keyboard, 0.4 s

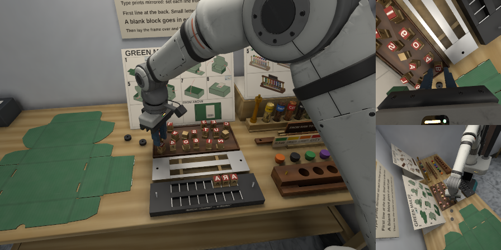R -96 455 485, 0 100 0, -47 0 -88, 27. Base. Camera 521, -1 63 77, 100 1 0

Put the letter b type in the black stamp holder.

> d1 f31
